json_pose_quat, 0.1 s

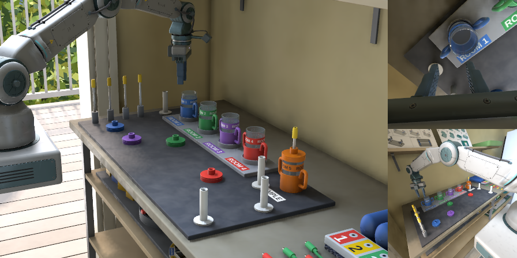R 683 300 157, 0 0 -100, -57 -82 0, 43. Base. Camera -119 -1502 656, 40 86 -33, 91 -42 0
{"arm": {"position": [0.683, 0.300, 0.157], "rotation": [0.001, -0.955, 0.296, 0.001], "gripper": 0.043}, "base": [0.000, 0.000, 0.000]}

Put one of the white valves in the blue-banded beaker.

{"arm": {"position": [0.676, 0.321, 0.154], "rotation": [0.000, -0.975, 0.221, -0.001]}}
